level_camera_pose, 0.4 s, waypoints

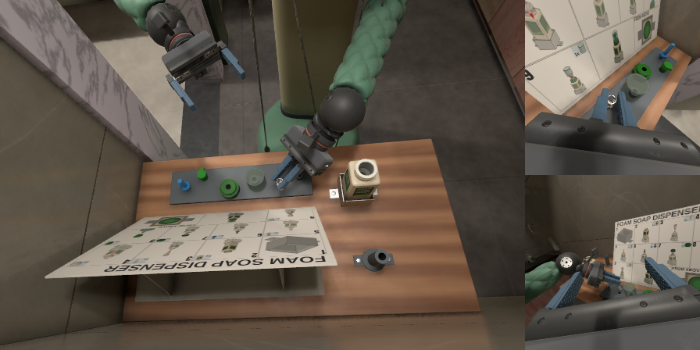R -148 462 381, 57 7 -82, -82 1 -57, 110. L -32 629 240, -65 61 -46, -58 0 82, 16. Camera 690, -11 92 37, 99 12 0
R463615345557507418418501443110 L492657310435561454442500582016

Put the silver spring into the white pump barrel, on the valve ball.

L497632311440561449435500576014
